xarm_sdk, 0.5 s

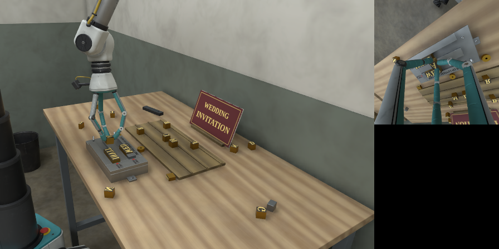R 148 -428 86, -11 -16 -98, 99 8 -12, 17, tips 0 -18 199, 6 4 196, -16 10 200. Base. Camera -489 -1112 529, 78 48 -40, 53 -85 3
arm.set_servo_cartesian([148.2, -427.8, 86.2, -173.1, 8.4, 95.4])
arm.set_gripper_position(81)
arm.move_thumb(0.0, -18.0, 199.3)
arm.move_index(6.4, 4.1, 196.4)
arm.move_middle(-15.7, 10.0, 200.0)
base.move(0.0, 0.0, 0.0)

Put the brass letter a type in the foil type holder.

arm.set_servo_cartesian([139.7, -418.9, 77.7, -173.0, 8.0, 94.4])
arm.set_gripper_position(6)
arm.move_thumb(0.0, -9.7, 197.1)
arm.move_index(6.1, 4.0, 196.3)
arm.move_middle(-8.4, -1.3, 196.6)
base.move(0.1, 0.0, 0.0)
